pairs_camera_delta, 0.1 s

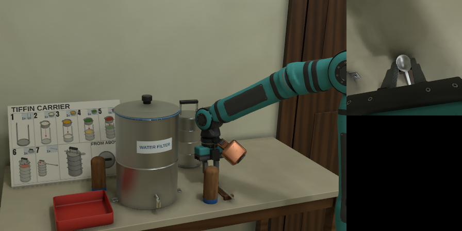R 141 229 1518, 4 99 16, 93 -9 36, 29. Base. Camera 679, 2 -96 -29

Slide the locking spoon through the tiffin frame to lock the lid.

position x=+10 y=-32 z=-1 rotation rx=-0.1 ry=+1.9 rz=+0.5 grip=-10 | base forward=+0 left=+0 turn_left=+0.0
